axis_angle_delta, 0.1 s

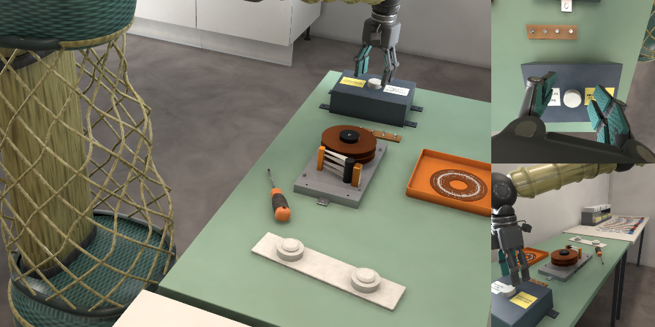R 767 281 939, -2 0 -100, -97 25 2, 67. Camera 1088 -1362 1701, -32 78 -54, 92 40 3

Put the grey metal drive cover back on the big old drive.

position: -0.2 2.5 -0.2; rotation: 0.05 -0.06 1.00 12.5
